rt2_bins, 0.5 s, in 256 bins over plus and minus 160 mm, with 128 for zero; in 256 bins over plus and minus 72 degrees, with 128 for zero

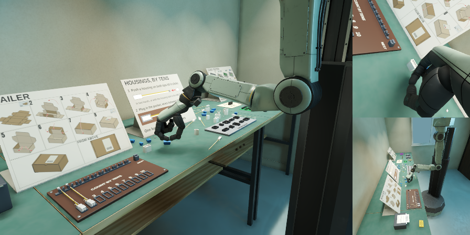R 392 -229 827, -1 -1 -100, 99 -16 -1, 0, tips 22 46 129, 25 65 131, 8 53 77, -14 51 68. Base. Camera 427 632 1157, -7 -96 -26, -100 8 -2

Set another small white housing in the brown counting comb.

0 202 165 128 128 128 185 254 128 128 128 128 128 128 128 128 128 128 128 128 128 128 128
